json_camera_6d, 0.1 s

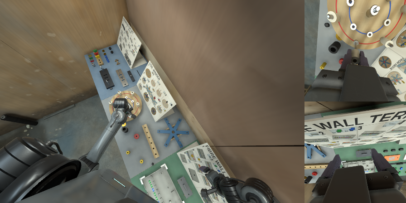R 314 428 627, 0 38 93, 52 79 -32, 94. L -183 94 845, 0 38 93, 77 -60 24, 24. Base. Head 29 68. Camera 969, 0 -38 -93
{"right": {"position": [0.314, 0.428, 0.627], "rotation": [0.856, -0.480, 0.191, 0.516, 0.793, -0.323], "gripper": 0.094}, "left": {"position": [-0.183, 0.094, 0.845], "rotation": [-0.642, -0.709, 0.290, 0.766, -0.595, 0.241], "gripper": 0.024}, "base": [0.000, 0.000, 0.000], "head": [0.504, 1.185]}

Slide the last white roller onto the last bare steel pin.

{"right": {"position": [0.313, 0.429, 0.627], "rotation": [0.856, -0.479, 0.192, 0.516, 0.793, -0.324], "gripper": 0.094}, "left": {"position": [-0.184, 0.088, 0.849], "rotation": [-0.641, -0.711, 0.289, 0.768, -0.595, 0.239], "gripper": 0.000}, "base": [0.000, 0.000, 0.000], "head": [0.502, 1.185]}
